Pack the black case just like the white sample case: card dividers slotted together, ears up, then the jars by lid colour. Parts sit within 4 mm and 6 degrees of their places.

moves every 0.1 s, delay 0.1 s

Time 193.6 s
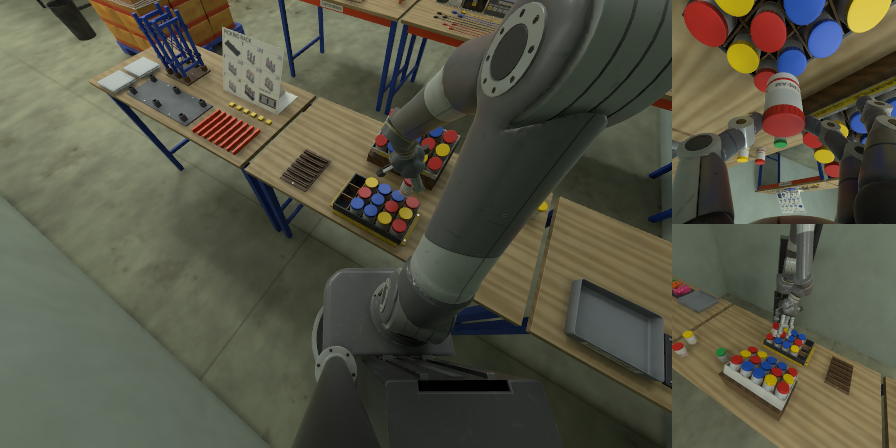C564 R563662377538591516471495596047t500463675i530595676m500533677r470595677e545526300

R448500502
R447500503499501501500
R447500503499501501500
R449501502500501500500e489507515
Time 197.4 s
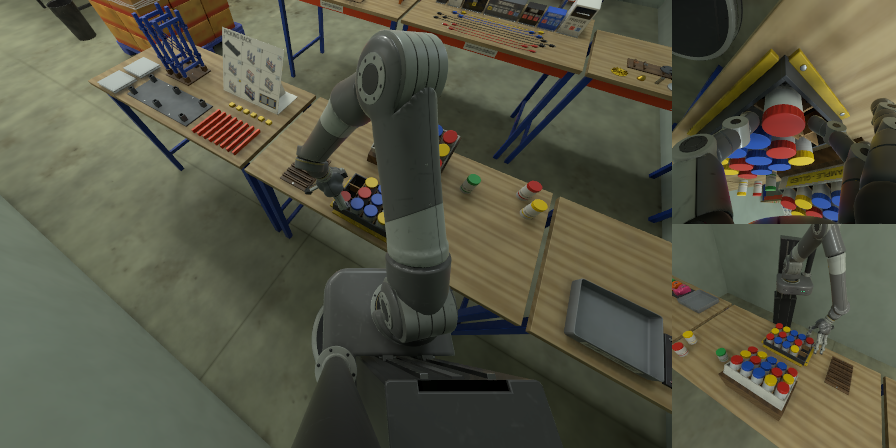C564 R506693379539591513476497597062t500456676i530611668m500541678r470613666e521549333

R502487499r500506494
R515481496500500501500i500503497r500504496
R529479493i500503497
R542485490i500504496r500502499
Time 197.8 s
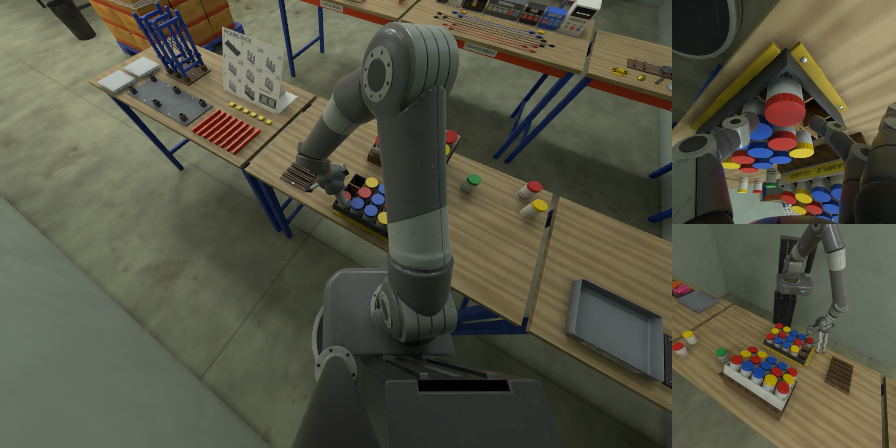C564 R509688378538591513476496597062t500456676i530621660m500542678r470623658e524544329

R549493488499500501500
R552498487i500505496
R553499487500500501500
R553500487500500501500i500503497
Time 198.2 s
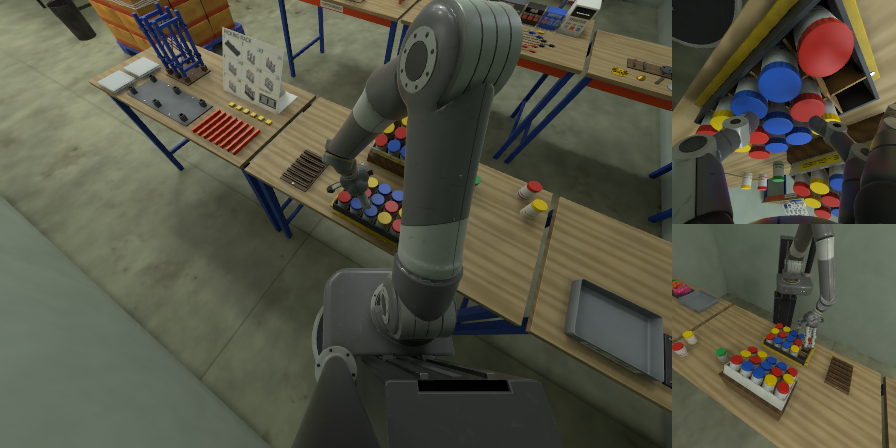C564 R529684373537592512476497597062t500456676i530622659m500542678r470625656e534537321

R553500487e523492487
R553500487499500501500
R552500487
R552500488500501501500
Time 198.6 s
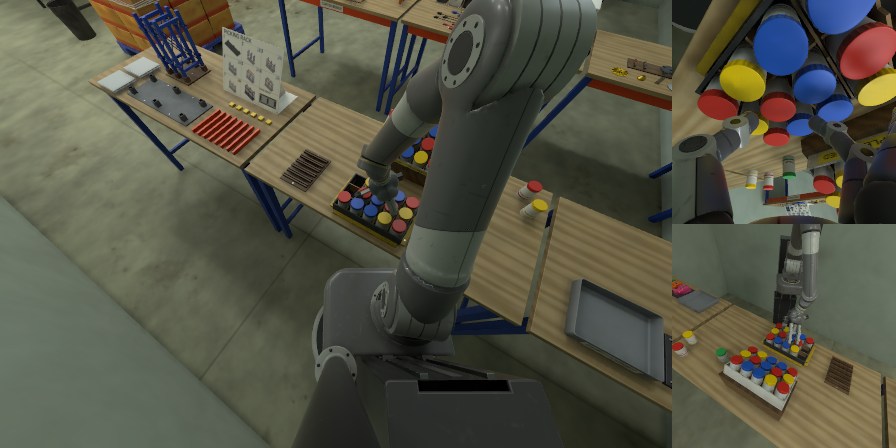C564 R553684368535593512476497597062t500456676i530625656m500542678r470625657e544533314

R553500490500501501500
R553500491500500501500
R554499491500500501500
R554499492
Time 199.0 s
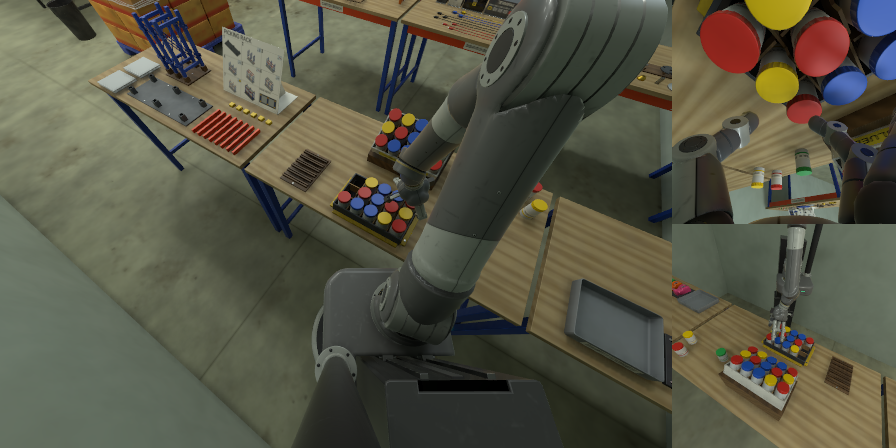C564 R577684363533594512476496597062t500456676i530625656m500542678r470625657e552531310

R553499494500500501500
R553500496
R554500497500501501500
R554500498e534508492
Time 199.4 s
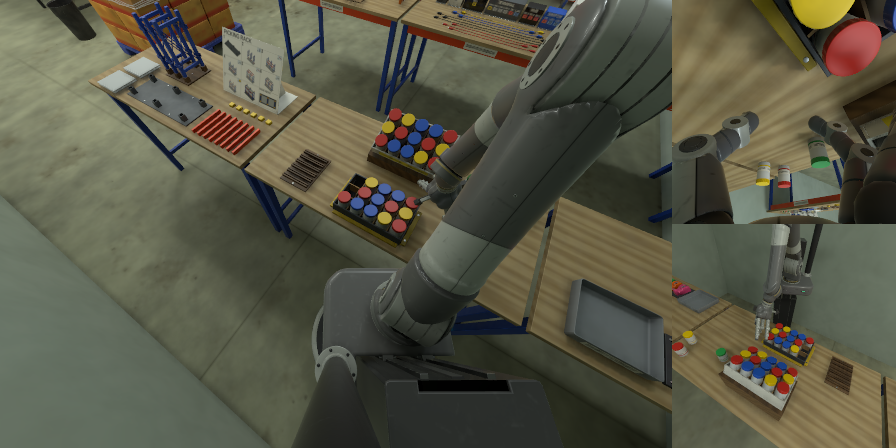C564 R601684360531594511476496597062t500456676i530625656m500542678r470625657e563532307

R554499500500500501500
R554499501
R554500502500500501500
R553500503
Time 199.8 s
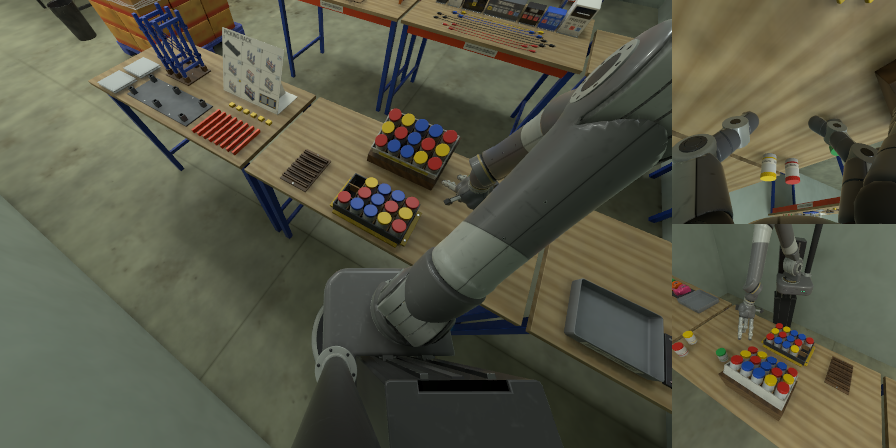C564 R625684360530595511476496597062t500456676i530625656m500542678r470625657e579537303

R554499504500500501500
R554499506
R553500507501500501500
R553500508
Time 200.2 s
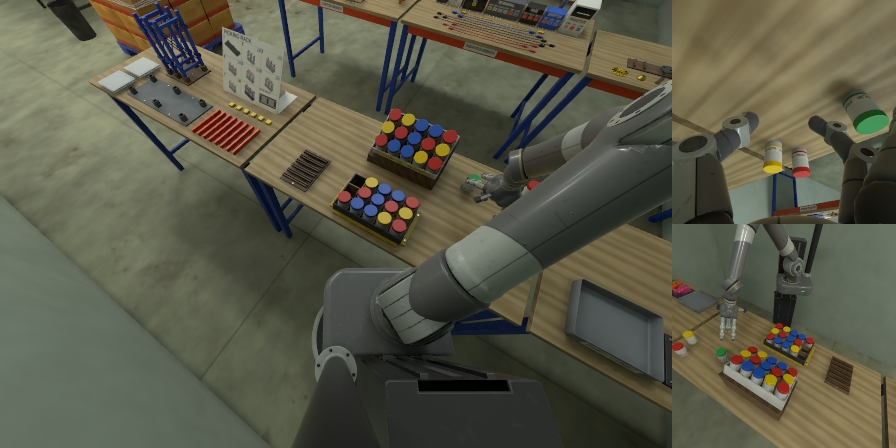C564 R649684362528596510477497597062t500456676i530625656m500542678r470625657e594545299

R553500508500500500500e531527493
R553500508500500500500e530529495
R554500508501500501500e526531499
R553500508e524533502
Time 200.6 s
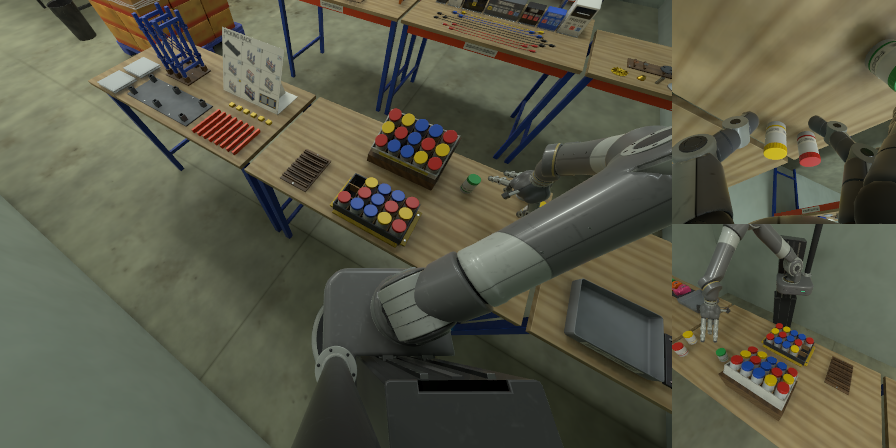C564 R673684366526596510477497597062t500456676i530625656m500542678r470625657e608557296

R552501508500500500500e522536504
R549502508
R544504507501500500500
R531505505
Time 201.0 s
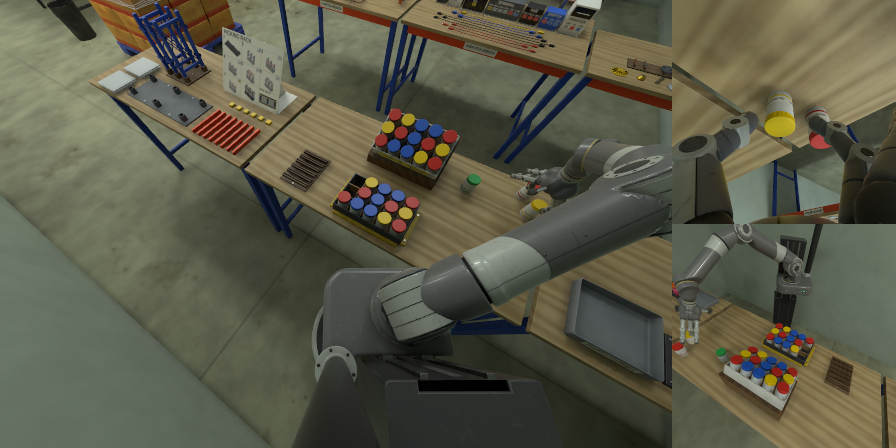C564 R696684369524597510477496597062t500456676i530625656m500542678r470625657e618574299

R518505503500500499500
R507502502500500499500
hold
hold
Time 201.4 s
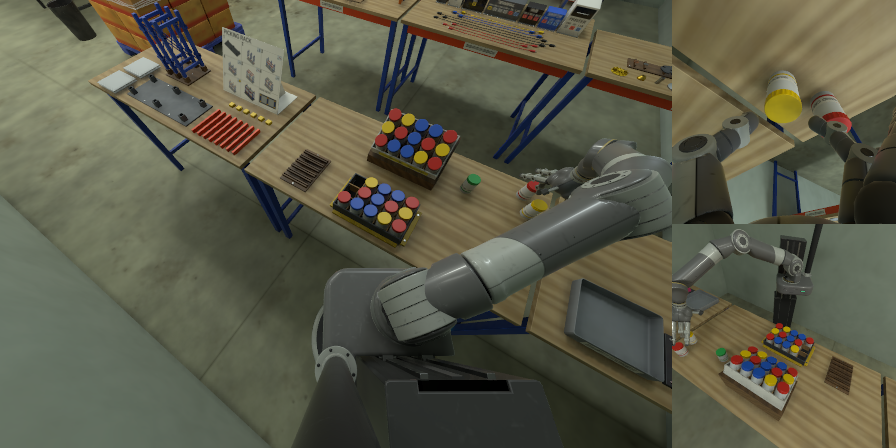C564 R706686371523597510477496597062t500456676i530625656m500542678r470625657e622584302

hold
R500504500
R500508500
R500512500
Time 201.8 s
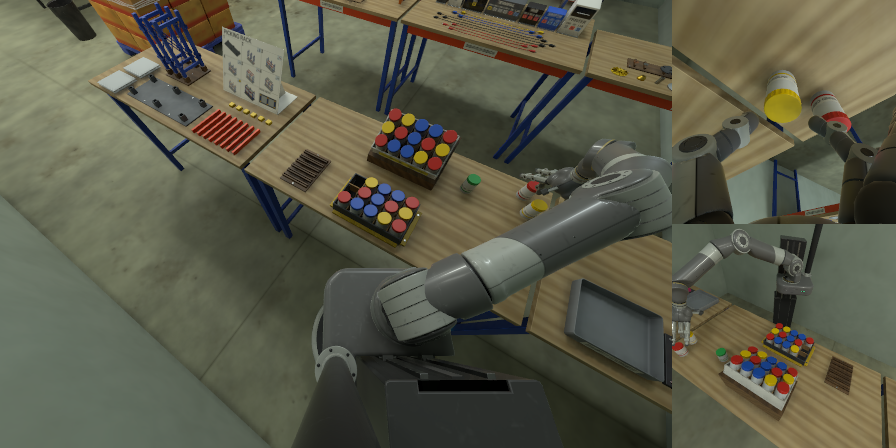C564 R706687371524597510477496597062t500456676i530625656m500542678r470625657e622584302

R499514500t500504500m500496500
R499513500t500506500m500494500
R500509500t500505500i500498502m500492499r500499501
R500505500t500502500i500500501m500498500r500499500
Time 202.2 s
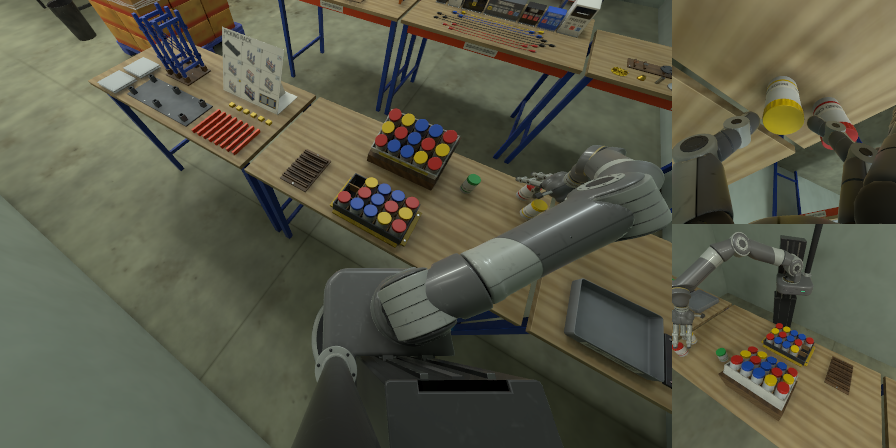C564 R706693371524597510477496597057t500459676i530625656m500539678r470625657e622587302

Rt500505500m500496500
Rm500501500r500501499
Rt500502500m500498500
Rt500508498i500498502m500486497r500502498
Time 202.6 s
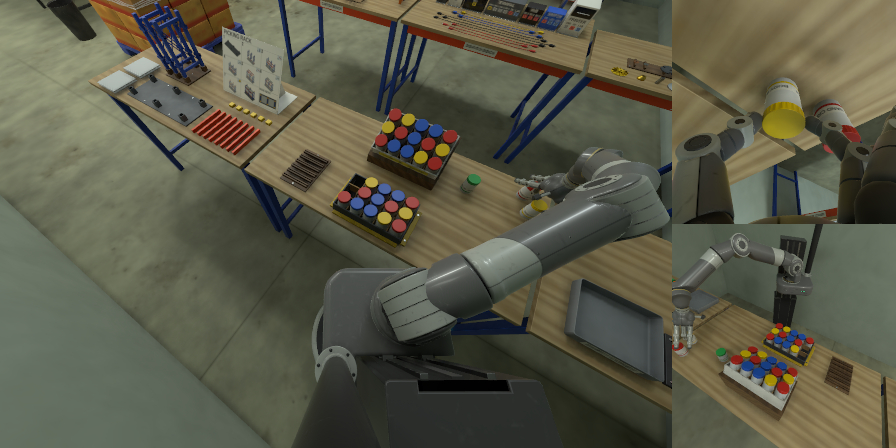C564 R706694371524597510477496597050t500462676i530624658m500536678r470620661e623587302

Rt500514496i500495504m500474493r500497502
R500499500t500518495i500491507m500470491r500493506
R499493499i500492507m500472491r500493505
R498485499t500520495i500492506m500470491r500495504
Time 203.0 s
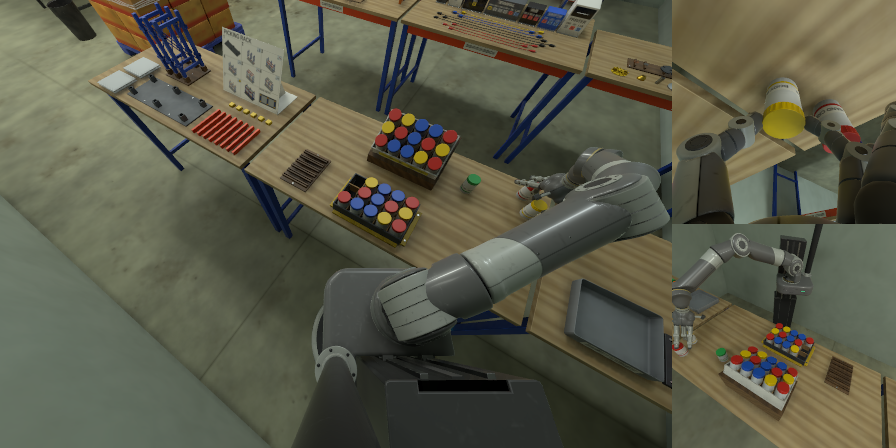C564 R706694371524597510477496597047t500463675i530618663m500533678r470615665e623587302

R495471500i500492505r500496503
R489459500i500492505r500494504
R477457500i500492505m500471490r500497502
R465462500t500519495i500492505e481457489
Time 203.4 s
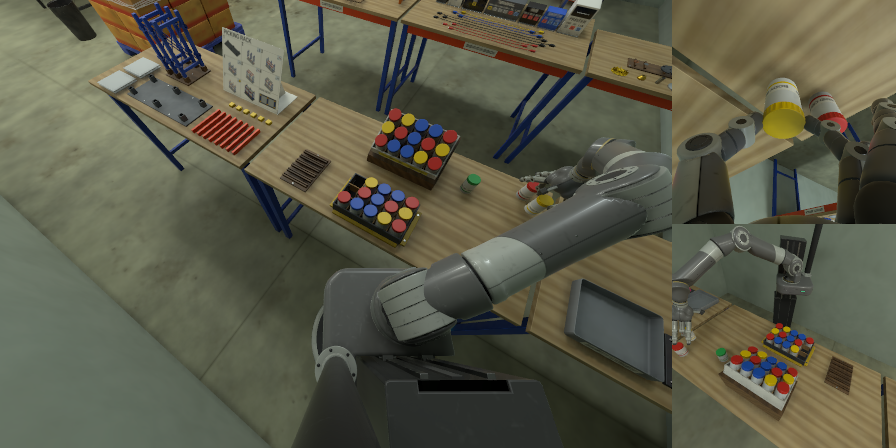C564 R703683371524596510477496597047t500464675i530608670m500533678r470609669e620578300

R456472501t500518495i500493504m500472491r500499501e479459490
R450482501e476462492
R446491501e475466495
R445497501i500498501m500473491r500501499e476470498
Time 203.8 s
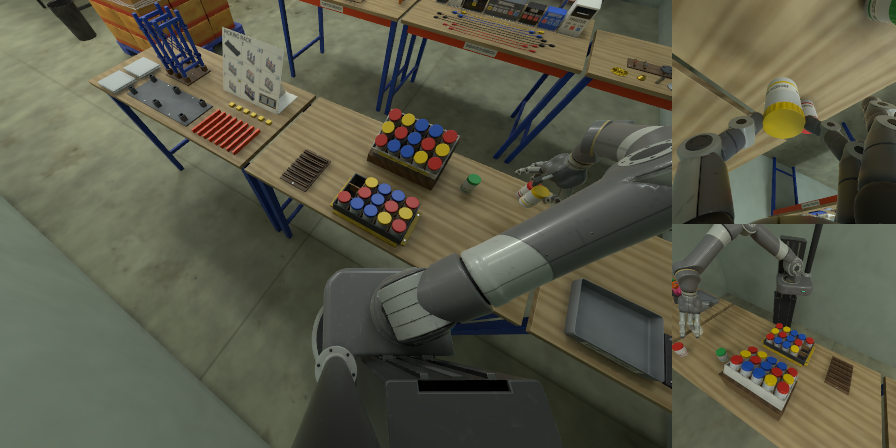C564 R685670371525596511477495597047t500464675i530600674m500533678r470607671e610559296

R446499501t500517495e476474500
R446500501r500501499e475477500
R445500501i500498500r500497502e475479501
R446499501e475480502
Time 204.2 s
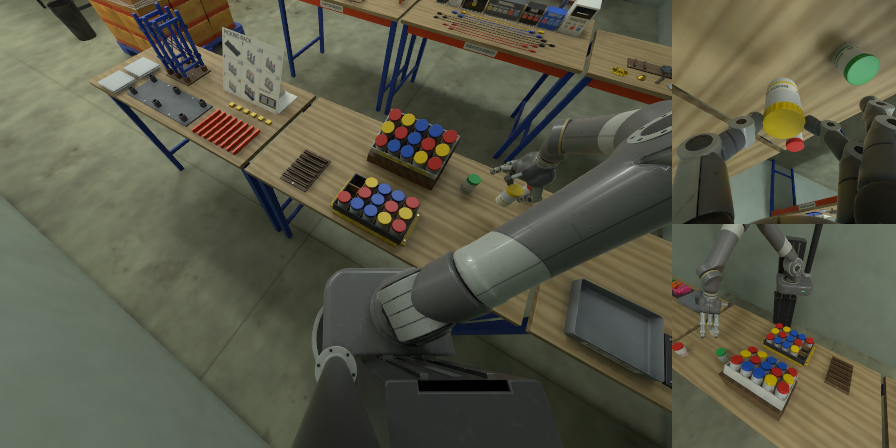C564 R660669371525596511477495597047t500464675i530598675m500534678r470607670e598547295

R446499502i500498501r500496502e475482503
R446500502i500498501r500499500e475485503
R446500503e475487504
R446499504r500497501e475488505
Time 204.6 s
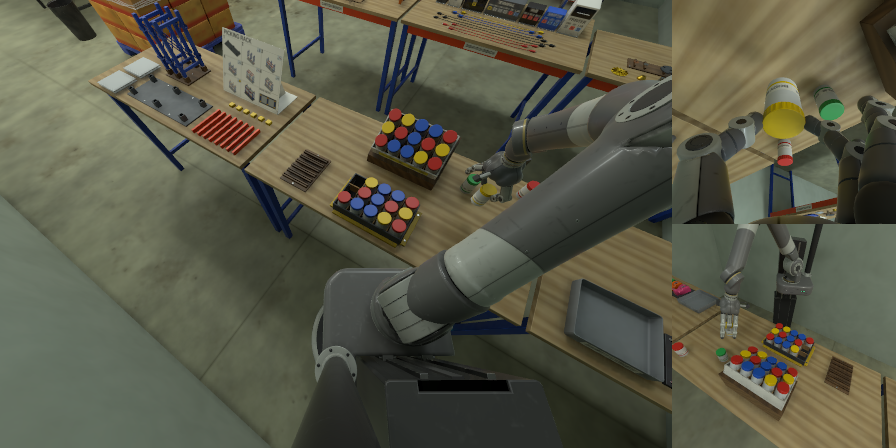C564 R636669372525596511477495597047t500464675i530596676m500534678r470603673e587538297

R446499505499500500500e476489505
R446500505r500495503
R446500506r500495502
R447499507
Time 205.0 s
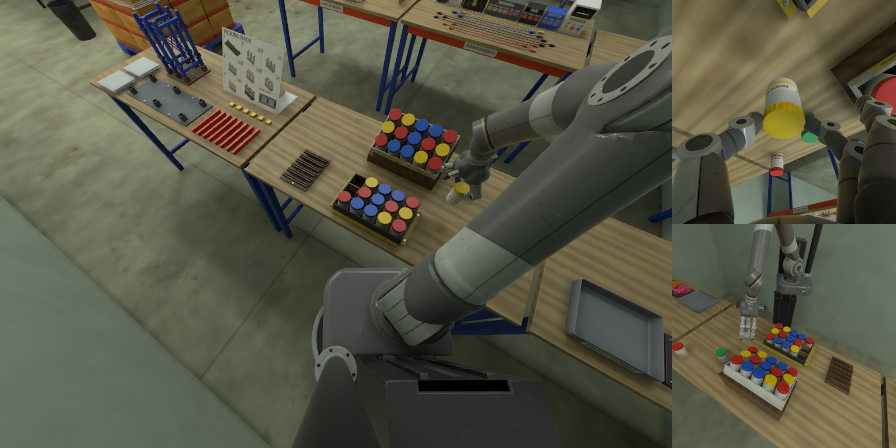C564 R612669374525596510477496597047t500464675i530595676m500534678r470600674e575533299

R447500507
R446500508t500517496r500498501
R446500509
R447499510
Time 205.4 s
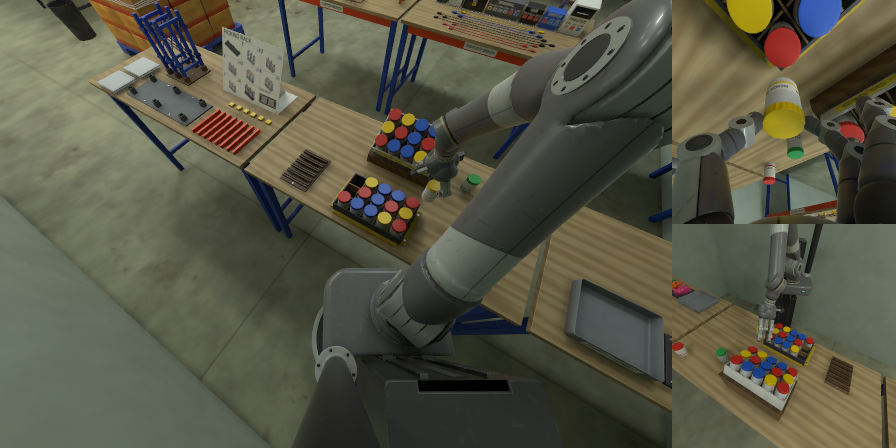C564 R587669377525596510477496597047t500464675i530595676m500534678r470596676e565531302

R447499510e487501510
R447500511
R448500511
R447500511
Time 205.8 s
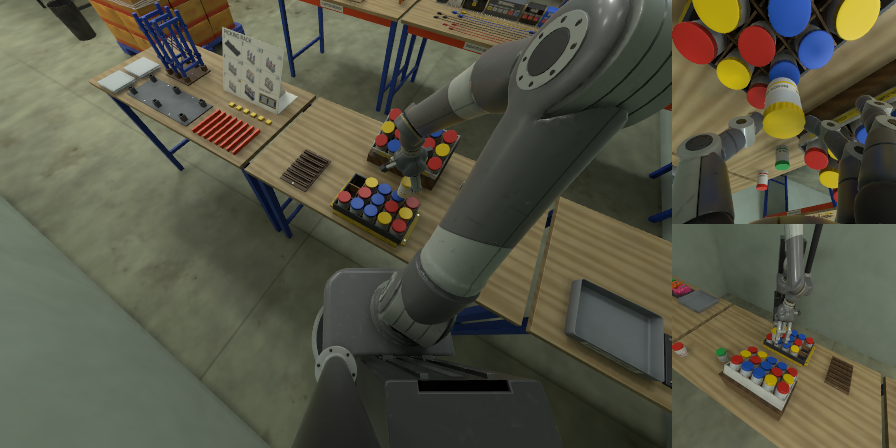C564 R563669382525596510477496597047t500463676i530595676m500533678r470594677e558531307

R447500512
R447500512
R447500512e486509518
R448500511
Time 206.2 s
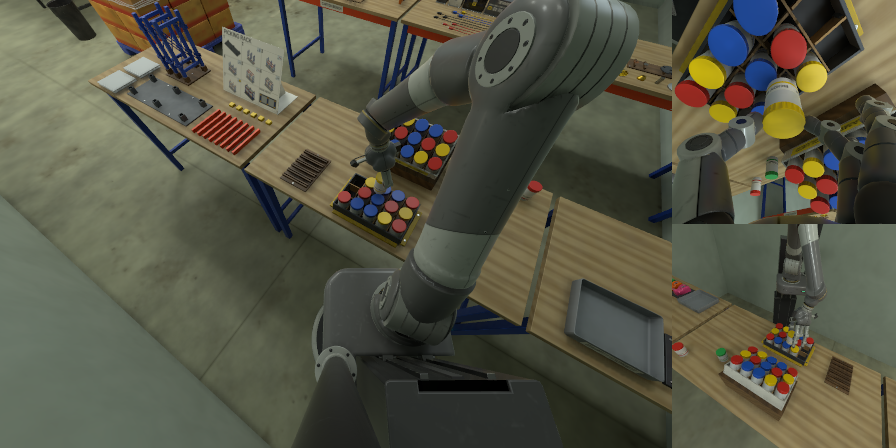C564 R540669387525596510477496597047t500463676i530595676m500533678r470594677e550533315

R454501510
R462502509
R474503506
R484502503
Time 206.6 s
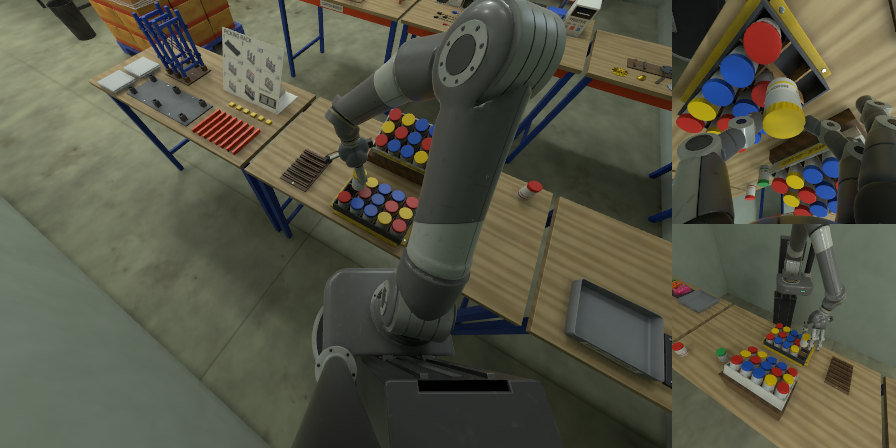C564 R519670391525596510477496597047t500463676i530595676m500533678r470594677e543538322

R493501502
R497501500
R499501500
hold
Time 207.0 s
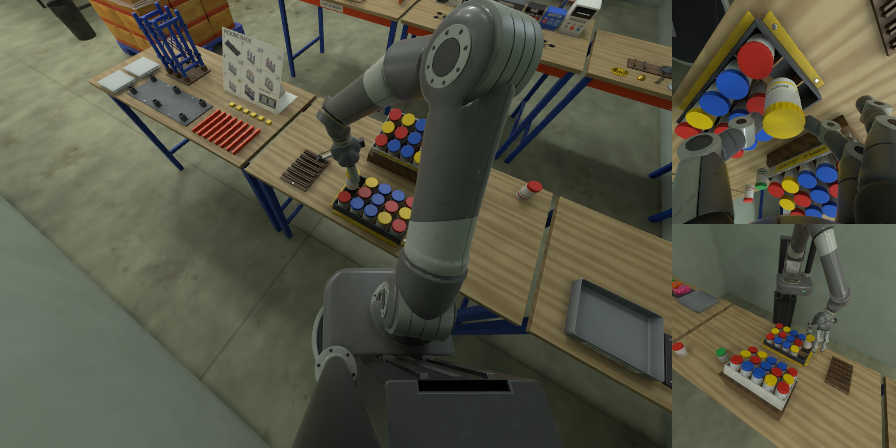C564 R514671392525596510477496597047t500463676i530595676m500533678r470594677e541539325

hold
R501504500
R501509500501500501500
R501512500
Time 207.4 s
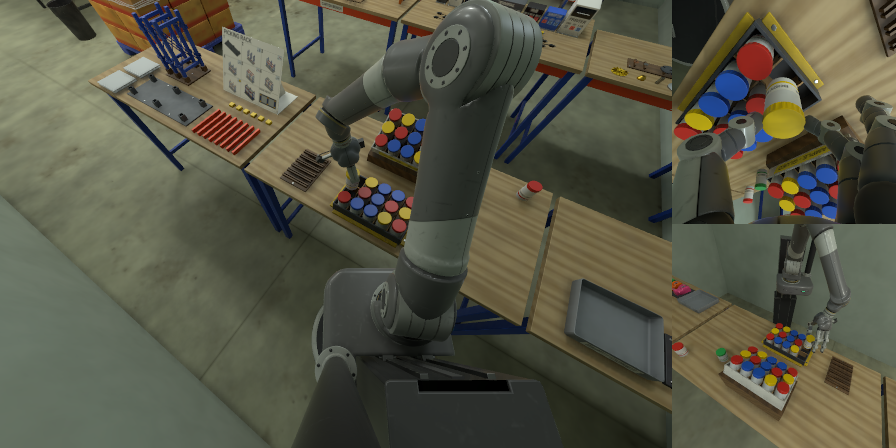C564 R514672392524596510477496597047t500463676i530595676m500533678r470594677e541540325

R502512499
R501514500
R500516500
R499517500
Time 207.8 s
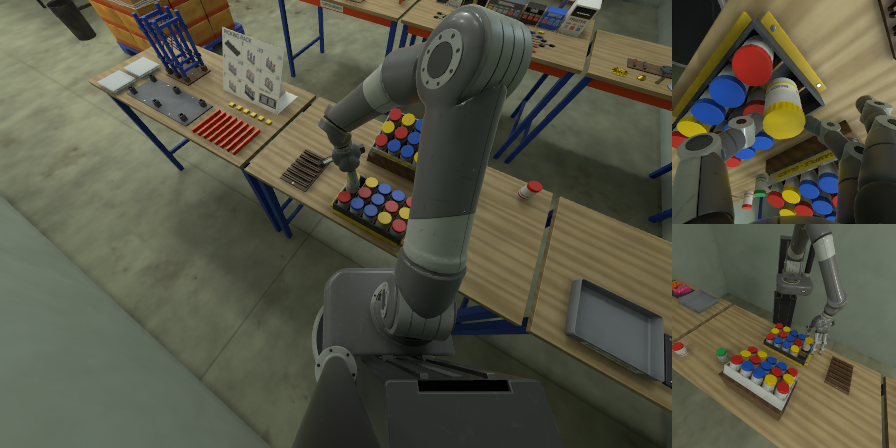C564 R515678392524597510477495597047t500463676i530595676m500533678r470594677e541542328

R500518500
R500521500e501512513
R500522500
R500517500
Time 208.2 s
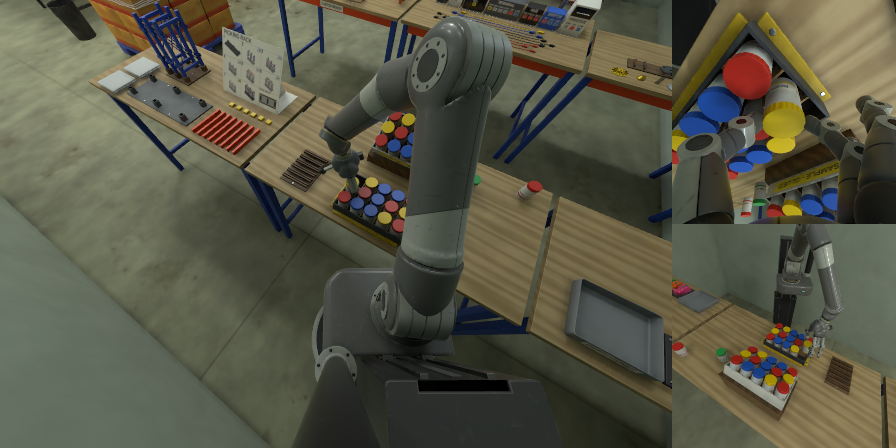C564 R515687392524597510477495597047t500463676i530595676m500533678r470594677e540547333

R500511499t500513497m500480494
R500505499t500504499m500493498
R500502500t500499500m500501500
Rt500498500m500502500
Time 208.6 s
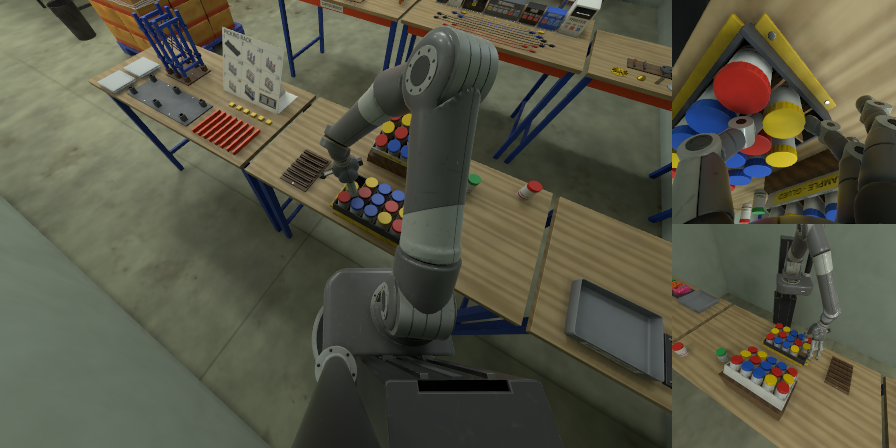C564 R515692392524597510477495597048t500463676i530595676m500534678r470594677e539550336

R500501500t500497500m500503500
Rt500496500m500504500
Rt500493500i500515492m500506500r500515492
Rt500496500i500520489r500519489
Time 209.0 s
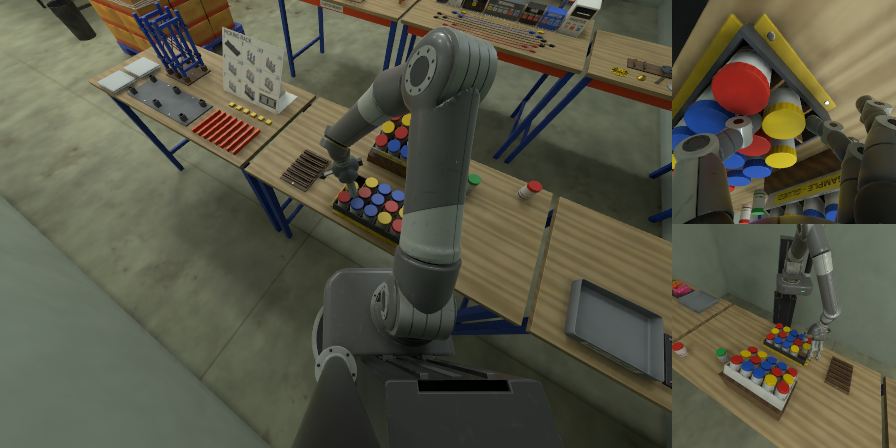C564 R515693392524597511477495597056t500459676i530595676m500538678r470595676e539550336

Ri500520488r500519488
R500498500i500515489r500516489
R501493500i500511491r500511492
R502485499r500508494
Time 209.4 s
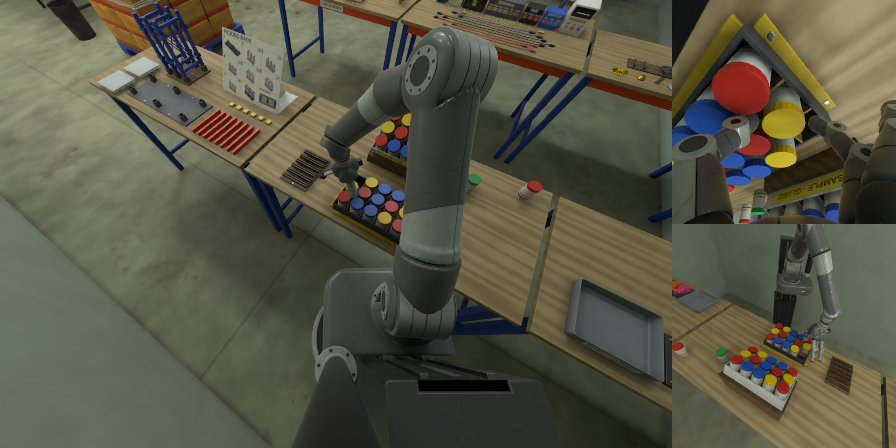C564 R515692392524597511477495597062t500456676i530619662m500542678r470619662e539550336

R506472498r500504496
R512462497i500502498
R524460495
R536465493500500499500
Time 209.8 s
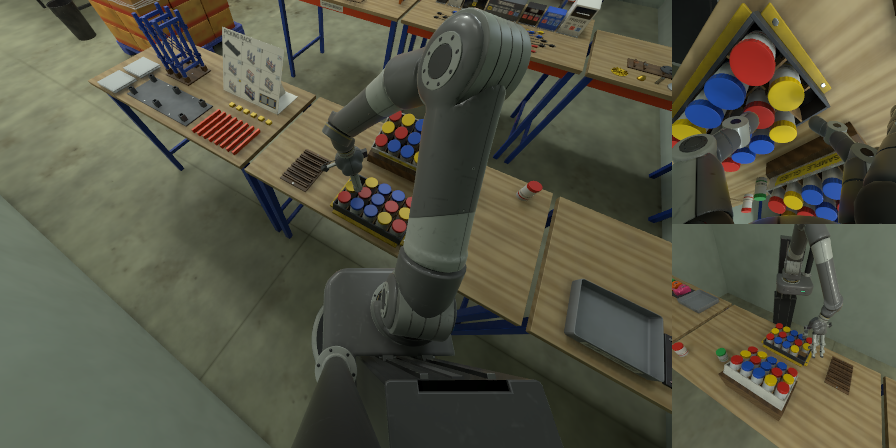C564 R519679391523597511476495597062t500456676i530624658m500542678r470624658e542543329

R544475492500499499500
R549485490499498499500e519487476
R553493489499499498500e519491480
R554498490500499498500
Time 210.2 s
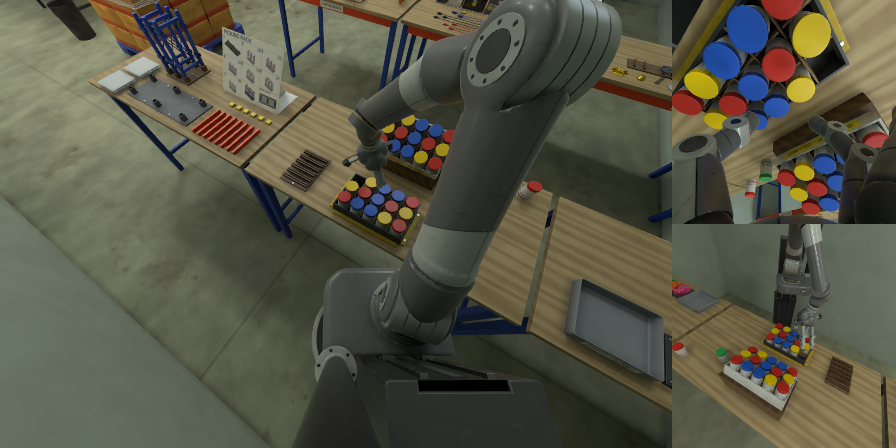C564 R539669387525596512474495597062t500456676i530624657m500542678r470624657e550534315

R553500490500499498500
R553500489500499498500
R553500490
R554500490500499499500
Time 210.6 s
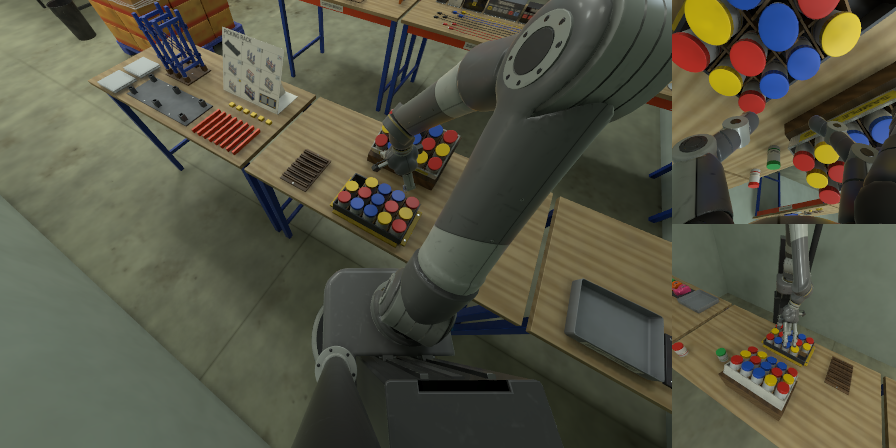C564 R563669383527596512472495596062t500456676i530624657m500542678r470624657e556531308

R553500491500499498500
R553500493500499498500
R553500495501499499500e520502492
R554500495501499498500e521503493
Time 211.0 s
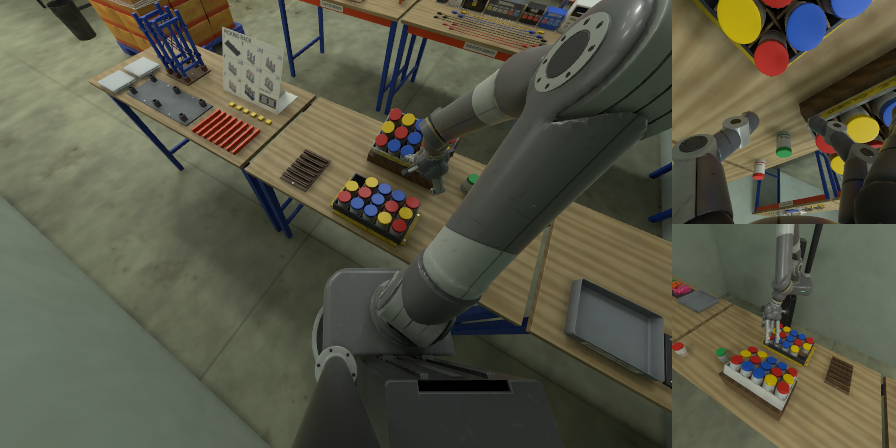C564 R587669379528595513470496595062t500456676i530624657m500542678r470624657e563530304

R554499496
R554499498500499498500
R554500500500498498500
R554500501
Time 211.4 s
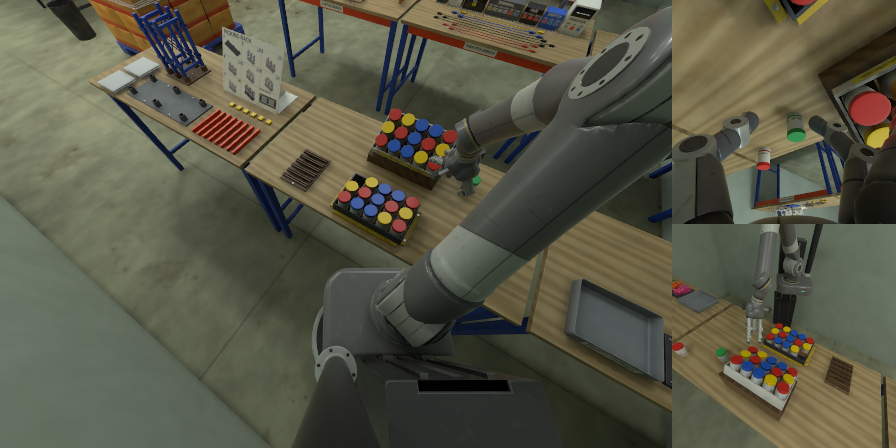C564 R612669378530594514468496595062t500456676i530624657m500542678r470624657e572533301

R554500502501499499500
R554500503501499498500
R553500505501499498500e527515498
R553500507501498498500
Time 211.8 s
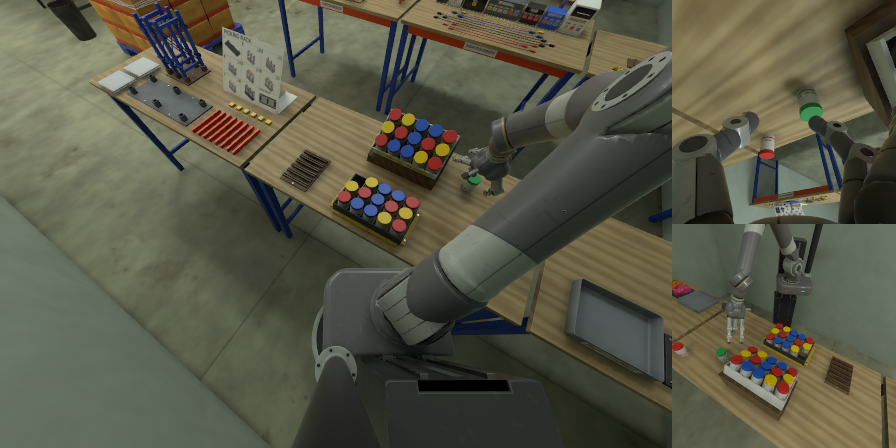C564 R636669380531594515467496594062t500456676i530624657m500542678r470624657e583538301

R554500508
R553499509501499498500
R552499510501499498500
R552500511501498498500
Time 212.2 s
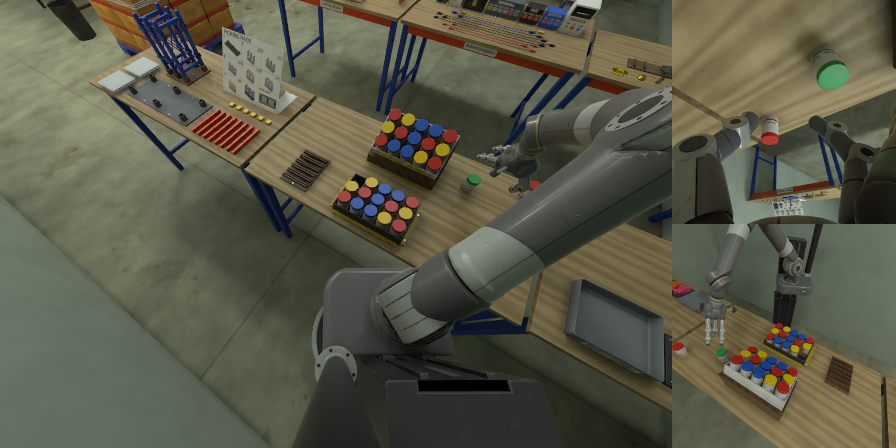C564 R660669383532593516464496593062t500456676i530624657m500542678r470624657e596547301

R552500511
R552500511501499498500
R552502511501499498500e525535506
R552506511501499498500e524540507
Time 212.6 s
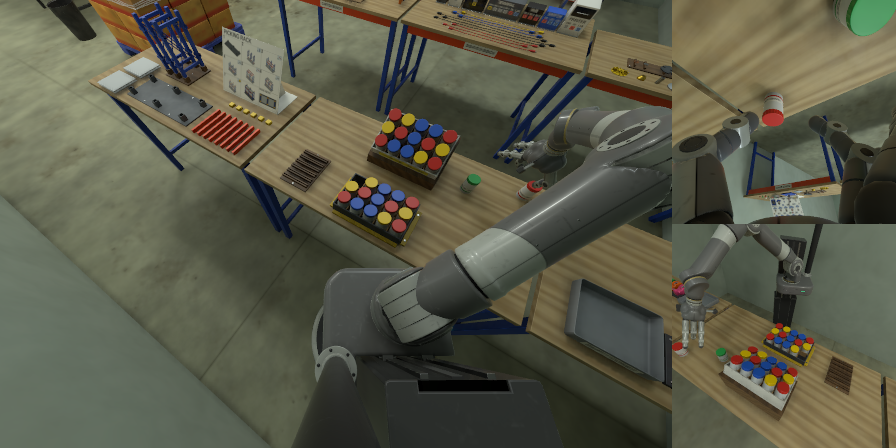C564 R684669388533593517462496592062t500456676i530624657m500542678r470624657e607560304

R551513510502498497500
R545520511
R534527509501499498500
R523531506
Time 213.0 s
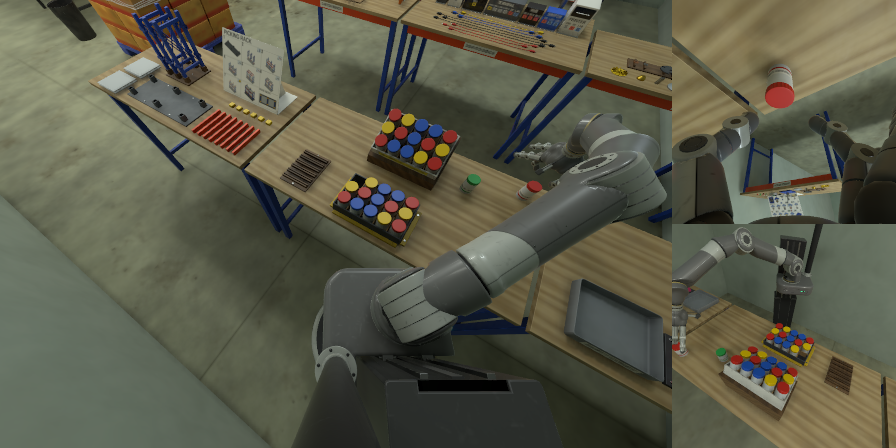C564 R705676393534592519460496592062t500456676i530624657m500542678r470624657e617581309

R512526503
R504518502
R500508501
R500502501
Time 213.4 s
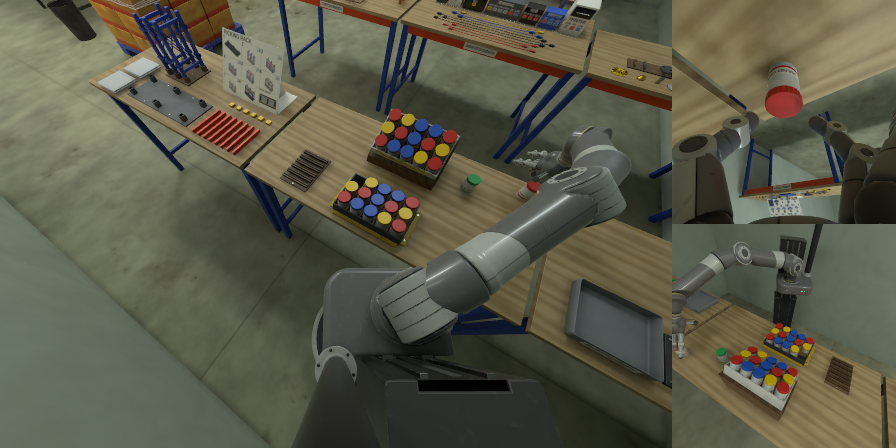C564 R710687394535592520460496592062t500456676i530624657m500542678r470624657e620594313

hold
hold
R499503500
R499508500
R499513500
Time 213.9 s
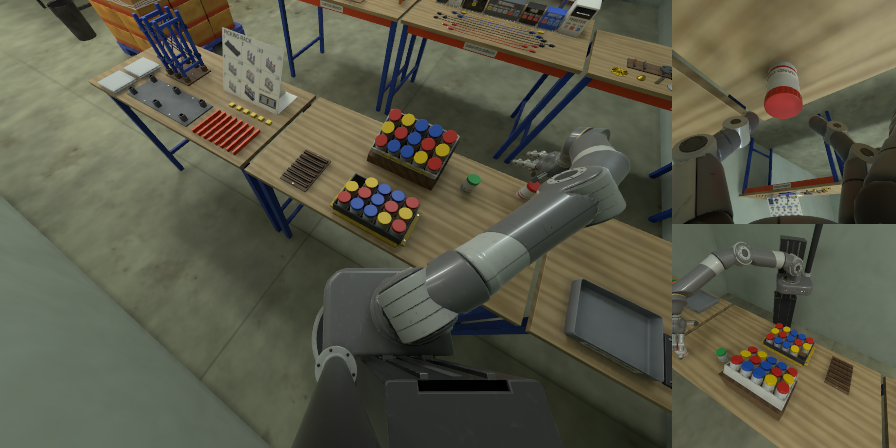C564 R710687394535591520460496591062t500456676i530624657m500542678r470624657e620595313

R499515501500500499500t500504500m500496500
R499513500t500506500m500494500
R499510500i500498502m500492499r500499502
R500505500t500502500i500501500m500497500r500501500
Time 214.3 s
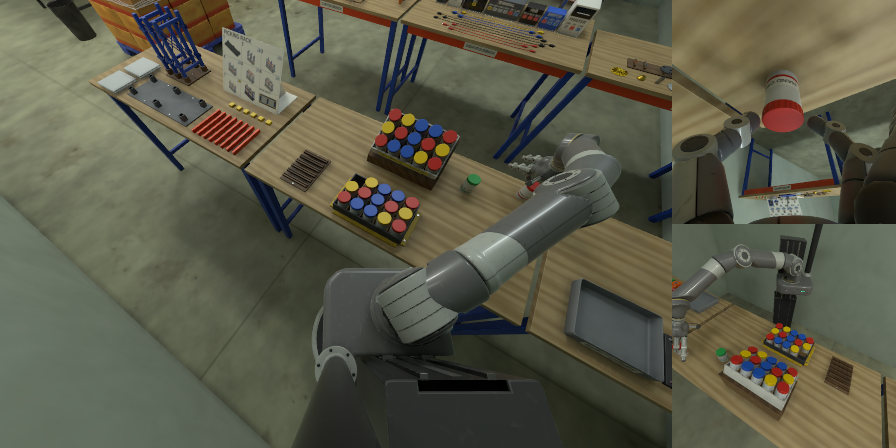C564 R710693394536591520460496591057t500459676i530624657m500539678r470624657e620597313

Rm500495500
Rt500504499i500499500m500494499r500499501
Rt500512498i500496504m500483496r500496504
Rt500519495i500494505m500474491r500493506
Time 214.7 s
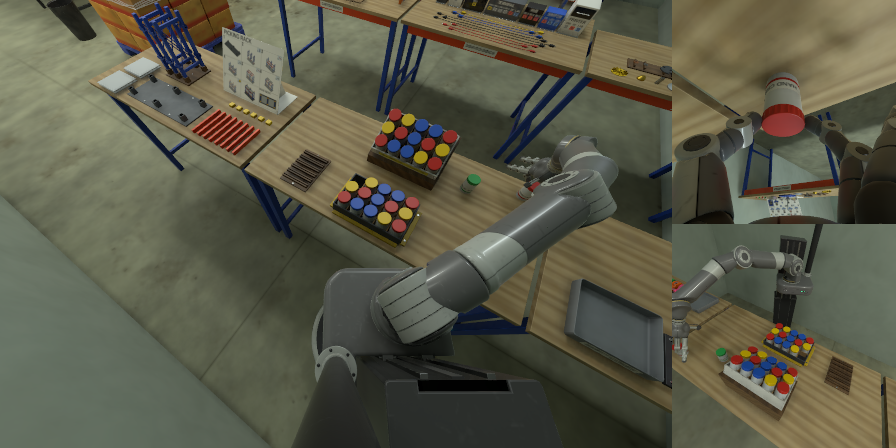C564 R710694394536591520460496591051t500461676i530623658m500535678r470624658e620598314

Rt500520495i500493506m500472491r500490508
R500499500t500520495i500492506m500471491
R499493500i500492506r500492506
R498485499i500493505r500492505
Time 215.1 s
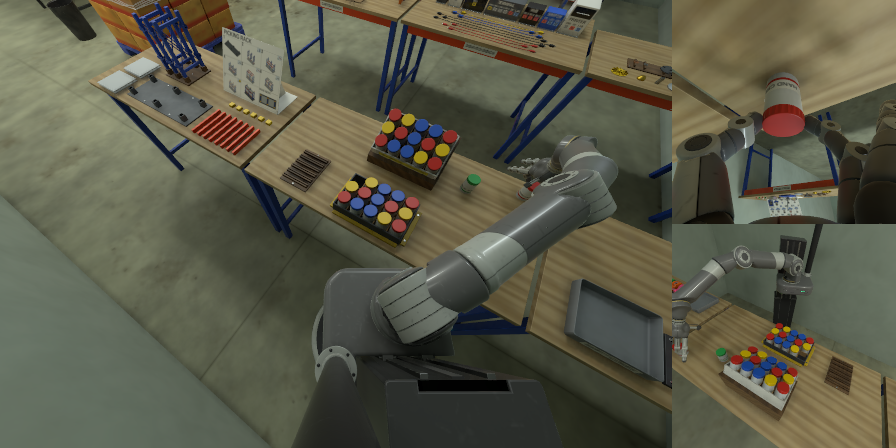C564 R710694394536591520460496591047t500463675i530615665m500533677r470615665e620598314

R496472498i500494504r500493505
R491462497r500494504
R480459494r500495503
R469462492i500497501r500499500e489451483
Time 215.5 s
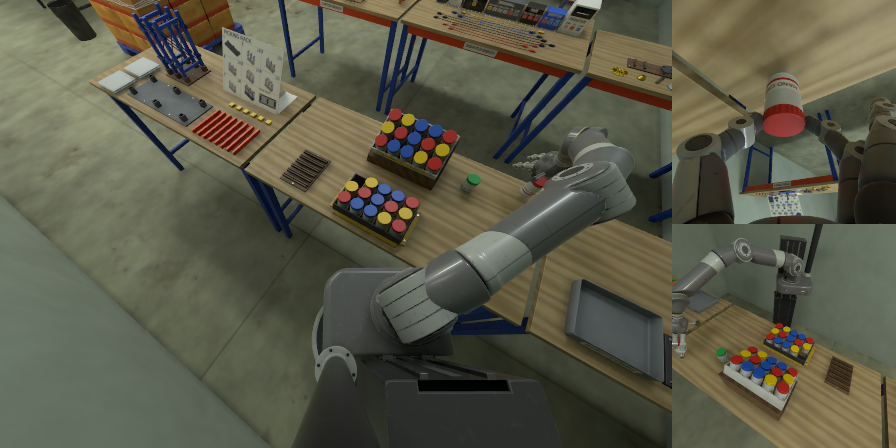C564 R707683394536591520460496591047t500463675i530607671m500534678r470607671e618588311

R460470489500501501500i500497501r500499500
R455480487500502501500i500497502r500498501
R451490487499502501500i500494503r500495502
R449496487
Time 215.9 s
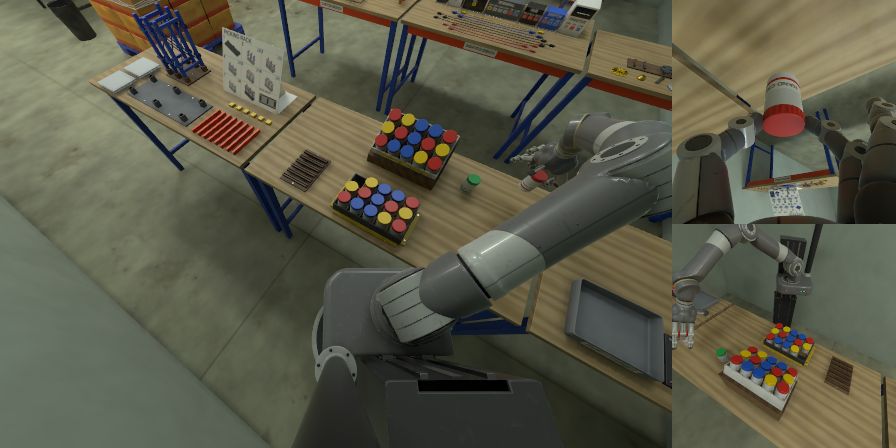C564 R691670389537591520461496592047t500463675i530604672m500534678r470604672e611565304

R448499487499501501500i500498501r500496502
R449500486500502501500i500497501r500495502e474471494
R449500486e474474495
R449500488499501501500e472476498
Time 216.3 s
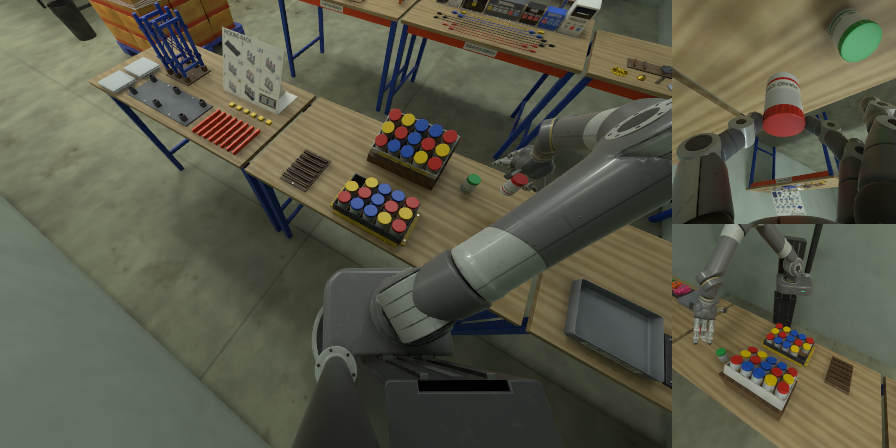C564 R669669382537591519463496593047t500463675i530599675m500534678r470598675e599550301

R449500489i500498501e471478500
R448500490499502500500e471480501
R448500492e471482501
R448500494499501501500
